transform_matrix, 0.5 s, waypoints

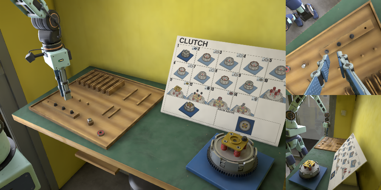R 380 256 103, 0 0 -100, 16 99 0, 23. Base. Camera 8 -545 610, 59 60 -54, 69 -72 -6
matrix: -0.988 0.156 0.000 0.380 0.156 0.988 -0.003 0.256 -0.001 -0.003 -1.000 0.103; gripper: 0.023
base: 0.000 0.000 0.000

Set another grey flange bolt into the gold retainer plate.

matrix: -0.990 -0.140 -0.002 0.361 -0.140 0.990 0.002 0.325 0.001 0.002 -1.000 0.075; gripper: 0.024
